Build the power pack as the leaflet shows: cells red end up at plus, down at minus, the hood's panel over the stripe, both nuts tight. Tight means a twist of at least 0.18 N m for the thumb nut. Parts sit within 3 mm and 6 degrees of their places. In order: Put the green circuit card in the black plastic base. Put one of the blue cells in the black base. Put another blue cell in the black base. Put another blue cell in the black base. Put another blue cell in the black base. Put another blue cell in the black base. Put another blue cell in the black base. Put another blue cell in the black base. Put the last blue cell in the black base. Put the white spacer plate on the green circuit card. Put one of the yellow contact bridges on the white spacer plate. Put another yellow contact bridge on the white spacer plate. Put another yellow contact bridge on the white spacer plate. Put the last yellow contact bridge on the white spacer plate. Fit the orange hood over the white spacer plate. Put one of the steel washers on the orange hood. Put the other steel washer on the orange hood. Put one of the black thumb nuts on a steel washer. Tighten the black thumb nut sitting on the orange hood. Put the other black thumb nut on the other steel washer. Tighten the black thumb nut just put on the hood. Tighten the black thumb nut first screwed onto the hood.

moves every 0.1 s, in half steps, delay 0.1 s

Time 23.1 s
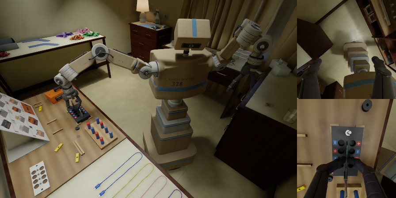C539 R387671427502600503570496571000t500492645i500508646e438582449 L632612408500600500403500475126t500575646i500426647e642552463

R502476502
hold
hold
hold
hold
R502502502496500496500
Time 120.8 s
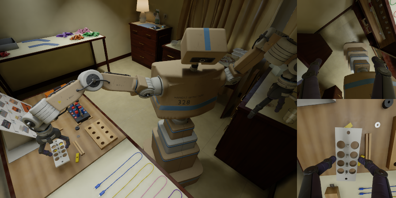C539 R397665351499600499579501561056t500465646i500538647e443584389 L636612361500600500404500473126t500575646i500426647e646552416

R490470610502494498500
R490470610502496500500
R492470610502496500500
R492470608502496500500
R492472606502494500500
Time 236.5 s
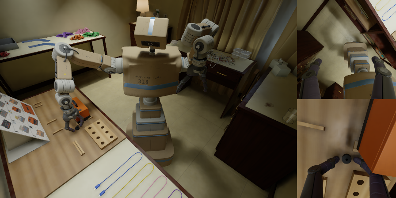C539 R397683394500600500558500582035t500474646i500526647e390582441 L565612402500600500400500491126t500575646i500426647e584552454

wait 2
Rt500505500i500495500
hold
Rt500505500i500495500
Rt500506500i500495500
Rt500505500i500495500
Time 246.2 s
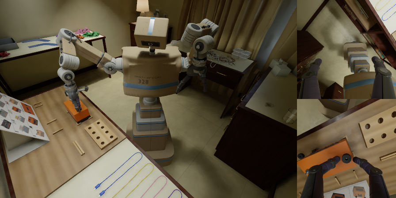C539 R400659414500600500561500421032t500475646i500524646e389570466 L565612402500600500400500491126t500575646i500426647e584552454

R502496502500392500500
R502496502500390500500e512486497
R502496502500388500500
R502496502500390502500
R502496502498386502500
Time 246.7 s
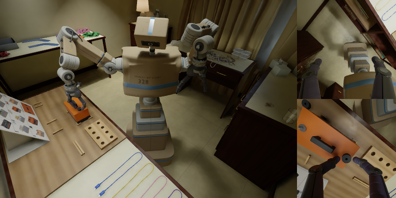C539 R400658414500600500599500510032t500475646i500524646e391567466 L565612402500600500400500491126t500575646i500426647e584552454

R502498502500388500500e496504498
R502496502500390500500
R502498502500388500500
R502498502500390502500
R502500502500390502500e500498496
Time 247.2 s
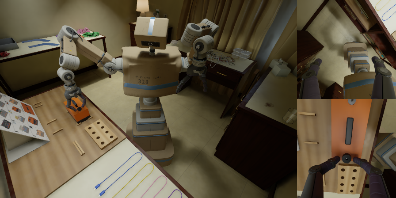C539 R400659414500600500552500585032t500475646i500524646e392566466 L565612402500600500400500491126t500575646i500426647e584552454

R502500502500388500500e488512497
R502502502500396500500
R502502502498432500500
hold
R502496502500496500500
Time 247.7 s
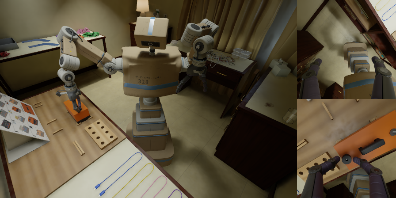C539 R400660414500600500475500597032t500475646i500524646e391568466 L565612401500600500400500491126t500575646i500426647e584552454

hold
hold
Rt500506500i500495500
hold
Rt500506500
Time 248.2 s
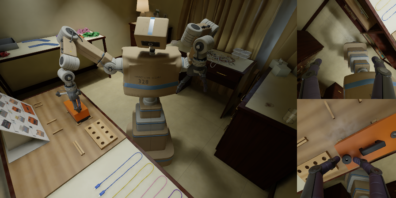C539 R400660414500600500474500597028t500478646i500522646e391568466 L565612402500600500400500491126t500575646i500426647e584552454

Rt500506500i500495500
Rt500501500i500495500
Rt500504498i500495498
Rt500510496i500486495
Rt500516493i500479491
R502496502500508500500i500479491
R502496504500548500500t500516494i500478491
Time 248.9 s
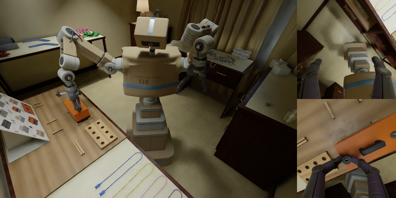C539 R400660414500600500476500597019t500483646i500518646e391568466 L565612401500600500400500491126t500575646i500426647e584552454

R502496504500592500500
R502496502500614500500
R502496502500620500500t500516493
R502496502500618500500
R504496502500620500500
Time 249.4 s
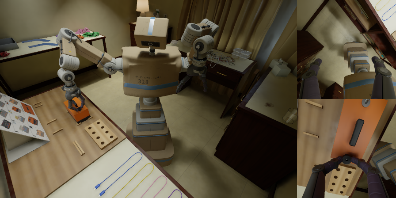C539 R399660414500600500567500574018t500483646i500518646e388571466 L565612402500600500400500491126t500575646i500426647e584552454

R504496502500620500500
R504496502500620500500
R502496502500622500500
R502496500500620500500
R502496500500620500500
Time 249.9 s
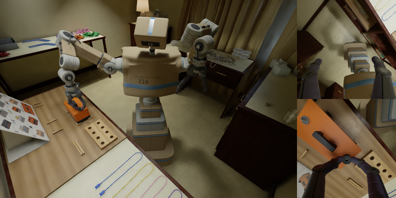C539 R400660414500600500593500463018t500483646i500518646e386573465 L565612402500600500400500491126t500575646i500426647e584552454

R502496500500618500500
R502496500498620500500e506490498
R502496500498622500500
R502496500498620500500
R500496500500618498500
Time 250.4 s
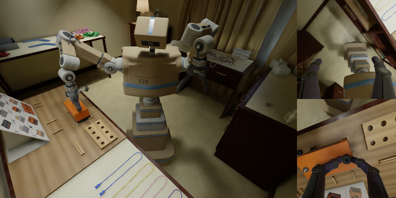C539 R400660414500600500509500400018t500483646i500518646e386574465 L565612402500600500400500491126t500575646i500426647e584552454

R500496500500618498500e498506498
R500496500498614500500
R500496502498572502500
R500496502500526500500
R500496502500504500500
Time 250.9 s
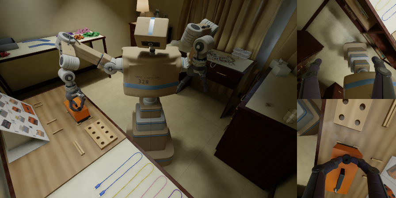C539 R400660414500600500447500415018t500483646i500518646e385575465 L565612402500600500400500491126t500575646i500426647e584552454

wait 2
Rt500512496i500484494
Rt500504498i500494498
Rt500499500i500501500
Rt500497500i500503500
Rt500496500i500505500
Rt500494500i500507500
Ri500504500
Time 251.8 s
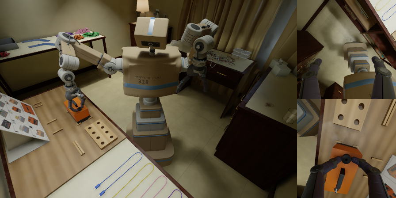C539 R399660414500600500447500415030t500476646i500523646e385575466 L565612402500600500400500491126t500575646i500426647e584552454

Rt500497500
R502496502500492500500
R502494502500452500500
R502490502500408500500
R502490502500384502500
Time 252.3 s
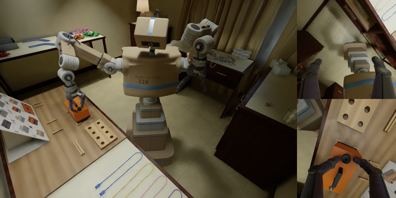C539 R399659414500600500490500401033t500474646i500524646e386574466 L565612402500600500400500491126t500575646i500426647e584552454

R504492502500382502500
R504496502500382500500
R502496504500380500500
R500496502500380500500
R502496502500380500500
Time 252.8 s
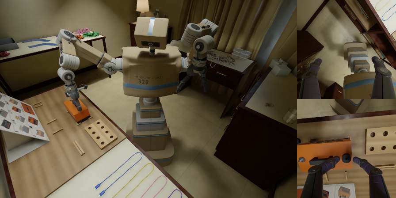C539 R400658414500600500578500437033t500474646i500524646e388571466 L565612402500600500400500491126t500575646i500426647e584552454

R502496502500380500500
R502496502500380502500
R502498502500380502500e512484497
R504498502500382500500
R502496504500382500500
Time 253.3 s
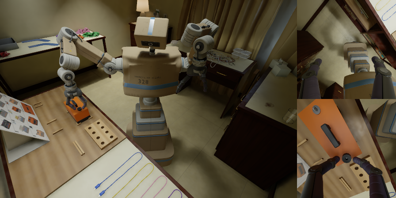C539 R400659414500600500591500540033t500474646i500524646e390568466 L565612402500600500400500491126t500575646i500426647e584552454

R502496502498380500500
R502498502498382500500
R502500502500380502500e498502494
R502502502500380502500
R502504502500388500500
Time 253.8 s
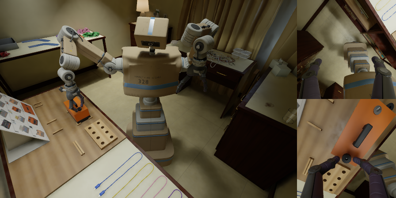C539 R400659414500600500506500600033t500474646i500524646e391567466 L565612402500600500400500491126t500575646i500426647e584552454

R502502504500430500500
R502498502500474500500
hold
hold
Rt500506500i500495500
hold
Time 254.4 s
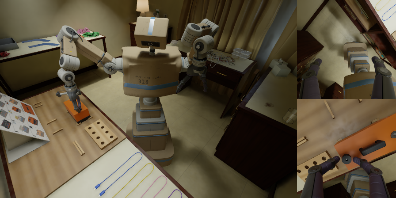C539 R400660414500600500474500597033t500475646i500524646e391567465 L565612402500600500400500491126t500575646i500426647e584552454

Rt500506500
Rt500506500i500495500
Rt500506500i500495500
Rt500502499i500499499
Rt500506497i500491497
Rt500512494i500482492
R502496504498508500500t500516493i500477490
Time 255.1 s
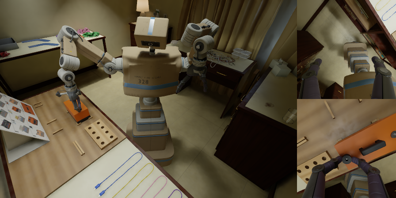C539 R400660414500600500474500597019t500482646i500519646e391567465 L565612402500600500400500491126t500575646i500426647e584552454

R502496504498548500500t500515494i500478491
R502496502500594500500
R502496502500616500500t500515494
R502496502500618500500
R502496502500618500500
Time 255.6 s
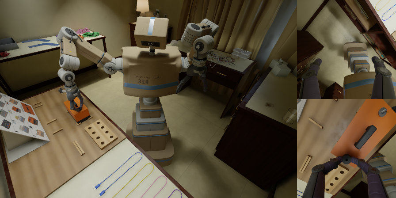C539 R400660414500600499540501591018t500483646i500518646e389569466 L565612402500600500400500491126t500575646i500426647e584552454

R502496502500620500500
R502496502500620500500
R502496502500620498500
R502496502500618498500
R502496502500620500500
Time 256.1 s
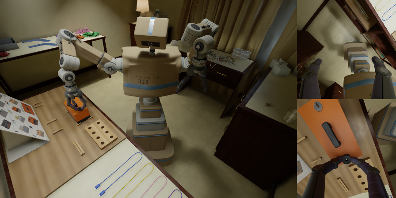C539 R400660414500600500600500505018t500483646i500518646e387573466 L565612402500600500400500491126t500575646i500426647e584552454

R502496500500620500500
R502496500500618500500
R502496502500618500500e500500496
R502496502500622500500e508490499
R502496502498622500500
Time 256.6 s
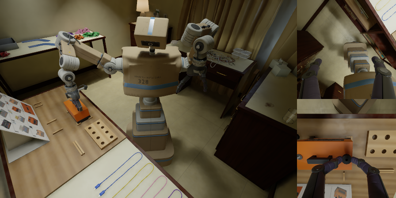C539 R400660414500600500539500408018t500483646i500517646e386573465 L565612402500600500400500491126t500575646i500426647e584552454

R500496502498618500500
R500496502498620498500
R502496502500614498500
R502496502500572500500
hold
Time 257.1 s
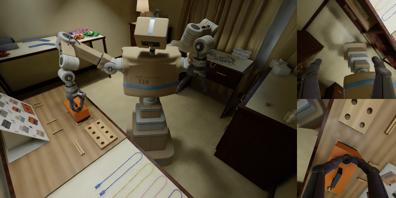C539 R400660414500600500448500415018t500483646i500517646e385576465 L565612402500600500400500491126t500575646i500426647e584552454

hold
R500496502500500500500
hold
hold
Rt500512496i500484494
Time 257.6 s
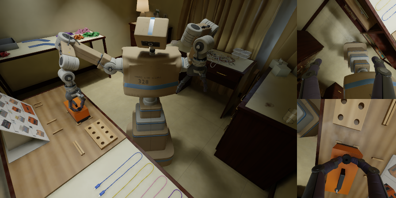C539 R400660414500600500446500416020t500481646i500518646e385576465 L565612402500600500400500491126t500575646i500426647e584552454

Rt500504499i500495499
Rt500499500i500501500
Rt500497500i500503500
R502496502t500495500i500505500
Rt500494499i500506500
Ri500504500
Rt500498500
R502496502500492500500
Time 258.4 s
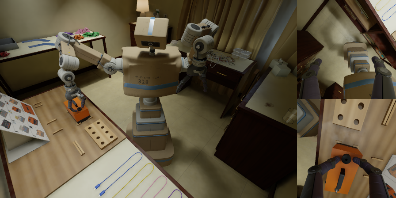C539 R399660414500600500446500416033t500475646i500524646e385575465 L565612402500600500400500491126t500575646i500426647e584552454

R502494502500452500500
R502490502500408500500
R502490502498384500500e512482501
R502492502498382502500
R502494504500382502500
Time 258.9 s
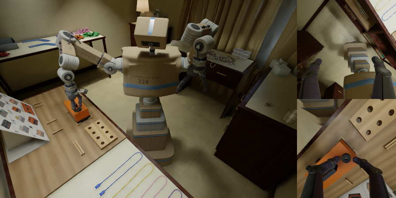C539 R400659414500600499522499402032t500475646i500524646e387572466 L565612402500600500400500491126t500575646i500426647e584552454

R502496502500380500500
R502496502500382500500
R502496502500378502500
R502496504500380502500
R502496502500378500500
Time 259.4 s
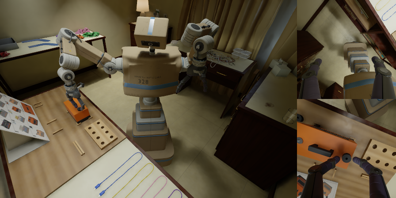C539 R400659414500600500597500476032t500475646i500524646e389570466 L565612402500600500400500491126t500575646i500426647e584552454

R502496502500382500500
R502498502500380502500
R502498502500380502500
R502496502500380500500e514486497
R502498502500382500500e502498498
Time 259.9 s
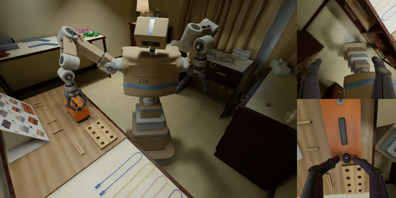C539 R400659414500600500566500575032t500475646i500524646e392567466 L565612402500600500400500491126t500575646i500426647e584552454

R502500502500380500500
R502504502498380500500
R502504502498388500500
R502500504500430502500
hold
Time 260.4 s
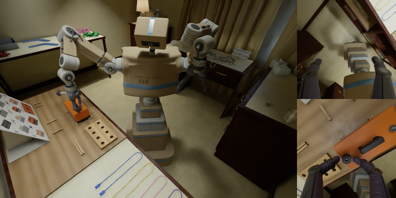C539 R400660414500600500476500597032t500475646i500524646e392566466 L565612402500600500400500491126t500575646i500426647e584552454

R502498502500496500500
hold
hold
Rt500505500i500496501
hold
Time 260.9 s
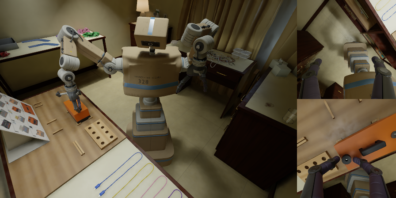C539 R400660414500600500474500597029t500477646i500523647e392567466 L565612402500600500400500491126t500575646i500426647e584552454

Rt500505500i500496500
R502496502t500505500i500494500
Rt500505500i500494500
Rt500501500
Rt500505498i500492497
Rt500511495i500484493
R502496502500508500500t500516493i500477489
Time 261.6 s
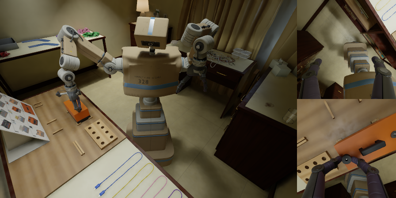C539 R400660414500600500474500597020t500481646i500518647e392566466 L565612402500600500400500491126t500575646i500426647e584552454

R502496502500548500500i500478490
R502496502500594500500t500516494i500477490
R502496502498616500500i500478490
R502496502500620500500
R502496502500622500500
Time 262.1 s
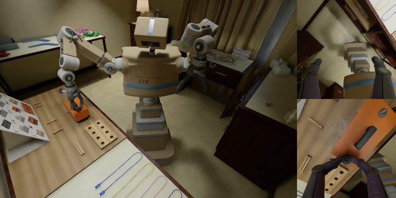C539 R400660414500600500551500586018t500483646i500517646e390569466 L565612402500600500400500491126t500575646i500426647e584552454

R502496500500618500500
R502496500500620500500
R502496500500620500500
R502496500500620500500
R502496500500620500500
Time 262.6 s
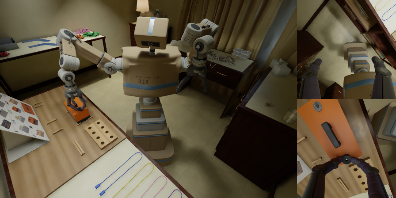C539 R400660414500600500600500505018t500483646i500518647e387572465 L565612402500600500400500491126t500575646i500426647e584552454

R502496500500622500500
R502496500498622500500
R500496500498618500500
R500496500498620498500e504494498
R500496500500618498500
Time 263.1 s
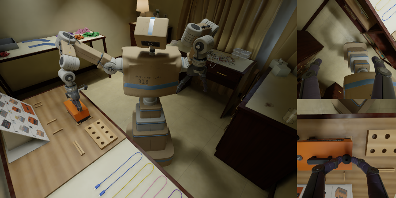C539 R400660414500600500549500413018t500482646i500517646e386574465 L565612402500600500400500491126t500575646i500426647e584552454

R500496500500620500500
R500496500500622500500
R500496502498612500500
R500496502498570500500
hold
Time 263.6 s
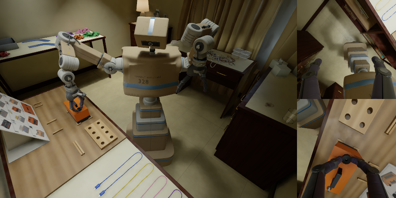C539 R400660414501600500447500415018t500482646i500517646e385576465 L565612402500600500400500491126t500575646i500426647e584552454

R500496500500504502500
hold
hold
R500496502t500512495i500483493
Rt500504498i500494498
Rt500499500i500501500
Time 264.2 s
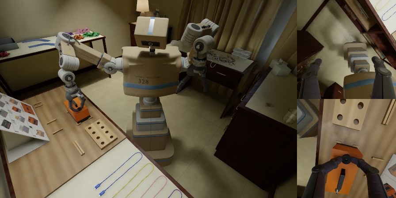C539 R400660414500600500445500416019t500481646i500517646e385575465 L565612402500600500400500491126t500575646i500426647e584552454

Rt500497500i500503500
Rt500496500i500505500
Rt500494500i500507500
Ri500505500
Rt500498500
R502496502500492500500
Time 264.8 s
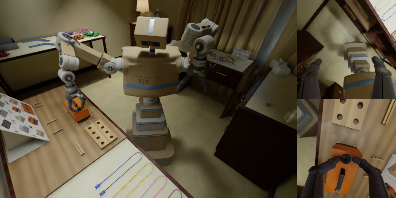C539 R399660414500600500445500416033t500474646i500524646e385575465 L565612402500600500400500491126t500575646i500426647e584552454

R502492502500450500500e510488499
R502488502500406500500
R504488502500384500500
R504492502500380500500
R502496504500380500500
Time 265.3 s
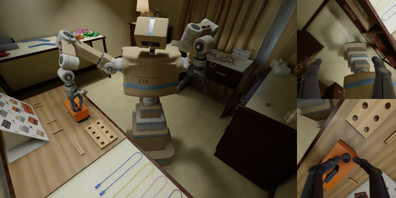C539 R400659414500600500510500401033t500475646i500524646e387572466 L565612402500600500400500491126t500575646i500426647e584552454

R502496502500380500500
R502496502500380500500
R502496502500380502500
R502496504500382502500
R502496502500382500500
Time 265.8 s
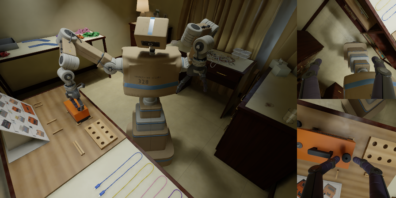C539 R400659414500600500594500465033t500475646i500524646e389569466 L565612402500600500400500491126t500575646i500426647e584552454

R502496502500380500500e512486499
R502498502500378500500
R502496502500378500500
R502496502498380500500
R502500502498380500500e494506498
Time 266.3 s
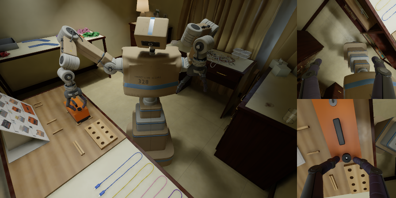C539 R400658414500600500574500567033t500475646i500524646e392567466 L565612402500600500400500491126t500575646i500426647e584552454

R502502502500380502500
R502504502500380502500
R502504504500390500500
R502502504500426500500
hold
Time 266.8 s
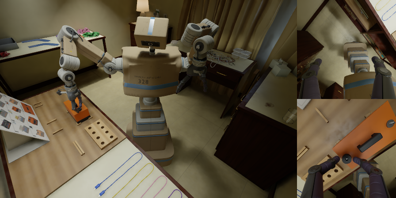C539 R400660414500600500479500598033t500475646i500524646e392567465 L565612402500600500400500491126t500575646i500426647e584552454

hold
hold
Rt500506500i500495500
hold
Rt500506500
Rt500506500i500495500
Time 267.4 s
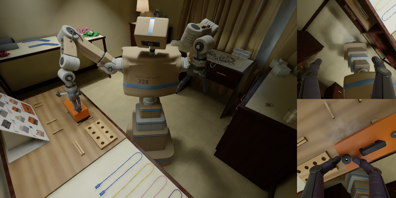C539 R400660414500600500474500597023t500480646i500520646e392566465 L565612402500600500400500491126t500575646i500426647e584552454

Rt500506500i500495500
Rt500502499i500499500
Rt500506497i500491497
Rt500512495i500483493
Rt500516493i500477490
R502496502
R502496502498526500500t500516493
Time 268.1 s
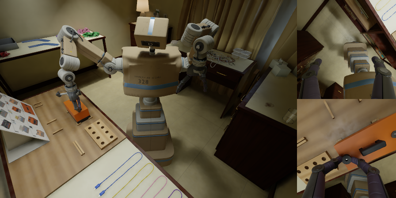C539 R400660414500600500475500597018t500483646i500518646e392567465 L565612402500600500400500491126t500575646i500426647e584552454

R502496502498572500500
R502496502500606500500
R502496502500620500500
R502496502500618500500
R502496502500620500500
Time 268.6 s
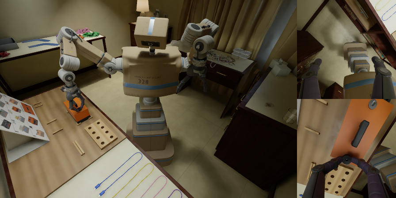C539 R400660414500600500567500574018t500483646i500518646e389569466 L565612402500600500400500491126t500575646i500426647e584552454

R502496500500620500500
R502496502500622500500
R500496502500620498500
R500496500498618498500
R502496502500622500500
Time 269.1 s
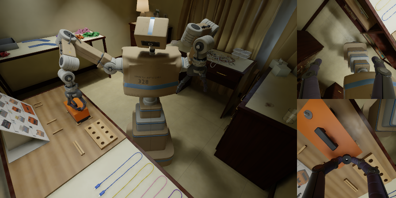C539 R399660414500600500599500483018t500483646i500518646e387573466 L565612402500600500400500491126t500575646i500426647e584552454

R502496502500618500500
R500496500500620500500
R500496500500620500500
R500496502500620500500e504494496
R500496502500622500500e510486499
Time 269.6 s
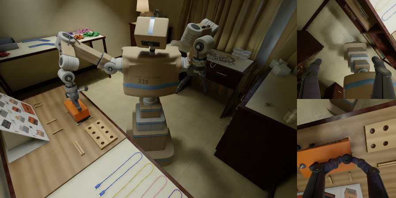C539 R399660414500600500530500405018t500483646i500518646e386574465 L565612402500600500400500491126t500575646i500426647e584552454

R500496502500620500500
R500496502498620500500
R500496502498596500500
R500496502500548502500
R500496500500512502500
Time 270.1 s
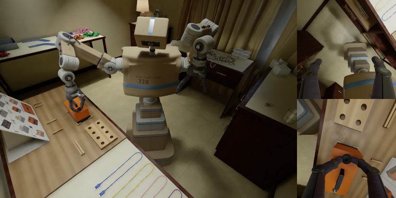C539 R400660414500600500446500416018t500483646i500518646e385575465 L565612402500600500400500491126t500575646i500426647e584552454

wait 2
Rt500508497i500489496
Rt500501500i500500501
Rt500498500i500502500
Rt500497500i500504500
Rt500495499i500506499
R502496502500500500500t500495500i500505500
